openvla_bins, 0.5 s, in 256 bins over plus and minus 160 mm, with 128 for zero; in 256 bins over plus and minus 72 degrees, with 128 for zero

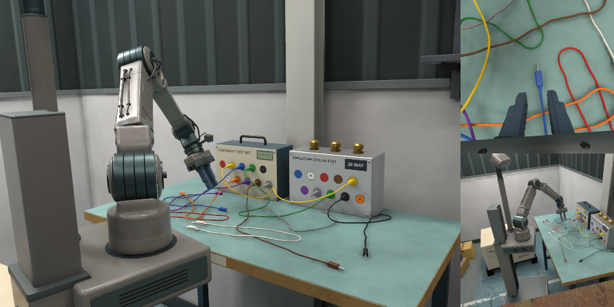R -66 109 1406, 46 88 -10, -51 17 -84, 24. Base. Camera 450, -4 -98 -18

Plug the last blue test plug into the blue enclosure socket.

130 139 126 128 129 128 55 128 128 128
